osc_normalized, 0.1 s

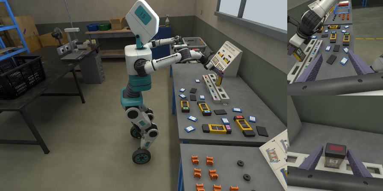R 750 -117 979, 75 -18 -64, -23 -97 0, 77. L 481 74 1081, 0 -87 -50, -100 0 0, 83. Base. Camera -48 -1309 1595, 7 85 -53, 99 -12 -6

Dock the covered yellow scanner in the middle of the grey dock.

[0.000, 0.000, 0.000, 0.000, 0.000, 0.000, -0.26, 0.000, 0.000, 0.000, 0.000, 0.000, 0.000, -0.29, 0.000, 0.000, 0.000]
